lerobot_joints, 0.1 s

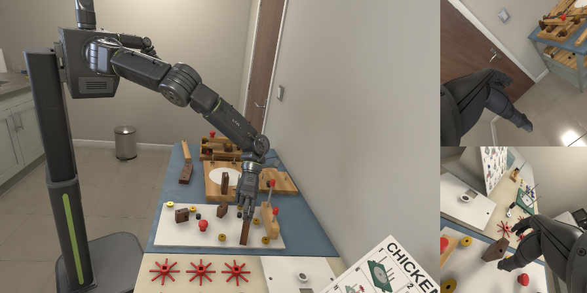R joints 84 67 -131 54 84 -71 129, 358 -678 990, 0 0 -100, -70 -72 0, 64, tips 13 1 105, 20 78 106, 5 78 106, -9 33 56, -18 33 50. L joints 109 73 -116 60 130 -64 -58, 532 531 1203, 0 0 -100, -82 57 0, 81, tips 13 10 103, 18 -89 104, 3 -90 105, -11 -90 102, -24 -88 86. Torso joints 911. Base. Camera -93 -1118 1469, 54 74 -41, 83 -55 10
{"right_j1.pos": 83.6, "right_j2.pos": 67.3, "right_j3.pos": -131.3, "right_j4.pos": 54.2, "right_j5.pos": 84.1, "right_j6.pos": -71.3, "right_j7.pos": 129.3, "right_grip.pos": 80, "right_thumb_x.pos": 12.9, "right_thumb_y.pos": 0.8, "right_thumb_z.pos": 104.6, "right_index_x.pos": 20.2, "right_index_y.pos": 77.8, "right_index_z.pos": 105.8, "right_middle_x.pos": 5.0, "right_middle_y.pos": 77.8, "right_middle_z.pos": 105.7, "right_ring_x.pos": -8.5, "right_ring_y.pos": 33.5, "right_ring_z.pos": 55.5, "right_little_x.pos": -17.7, "right_little_y.pos": 33.3, "right_little_z.pos": 49.9, "left_j1.pos": 109.3, "left_j2.pos": 73.0, "left_j3.pos": -116.4, "left_j4.pos": 59.8, "left_j5.pos": 129.8, "left_j6.pos": -63.5, "left_j7.pos": -58.3, "left_grip.pos": 100, "left_thumb_x.pos": 12.7, "left_thumb_y.pos": 10.3, "left_thumb_z.pos": 103.3, "left_index_x.pos": 17.7, "left_index_y.pos": -89.1, "left_index_z.pos": 104.2, "left_middle_x.pos": 3.3, "left_middle_y.pos": -89.6, "left_middle_z.pos": 105.2, "left_ring_x.pos": -10.5, "left_ring_y.pos": -90.1, "left_ring_z.pos": 102.1, "left_little_x.pos": -23.7, "left_little_y.pos": -87.9, "left_little_z.pos": 85.7, "t1.pos": 910.9, "forward.pos": 0.0, "left.pos": 0.0, "turn_left.pos": 0.0}

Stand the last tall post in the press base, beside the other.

{"right_j1.pos": 80.1, "right_j2.pos": 65.4, "right_j3.pos": -130.7, "right_j4.pos": 50.5, "right_j5.pos": 86.2, "right_j6.pos": -69.7, "right_j7.pos": 129.1, "right_grip.pos": 80, "right_thumb_x.pos": 13.0, "right_thumb_y.pos": 0.9, "right_thumb_z.pos": 104.7, "right_index_x.pos": 20.1, "right_index_y.pos": 78.0, "right_index_z.pos": 105.8, "right_middle_x.pos": 5.0, "right_middle_y.pos": 78.0, "right_middle_z.pos": 105.7, "right_ring_x.pos": -8.6, "right_ring_y.pos": 33.4, "right_ring_z.pos": 55.5, "right_little_x.pos": -18.3, "right_little_y.pos": 33.4, "right_little_z.pos": 49.2, "left_j1.pos": 109.3, "left_j2.pos": 73.1, "left_j3.pos": -116.4, "left_j4.pos": 59.9, "left_j5.pos": 129.7, "left_j6.pos": -63.6, "left_j7.pos": -58.2, "left_grip.pos": 100, "left_thumb_x.pos": 12.7, "left_thumb_y.pos": 10.3, "left_thumb_z.pos": 103.3, "left_index_x.pos": 17.7, "left_index_y.pos": -89.1, "left_index_z.pos": 104.2, "left_middle_x.pos": 3.3, "left_middle_y.pos": -89.6, "left_middle_z.pos": 105.2, "left_ring_x.pos": -10.5, "left_ring_y.pos": -90.1, "left_ring_z.pos": 102.1, "left_little_x.pos": -23.7, "left_little_y.pos": -87.9, "left_little_z.pos": 85.7, "t1.pos": 910.9, "forward.pos": -0.1, "left.pos": 0.1, "turn_left.pos": 0.0}
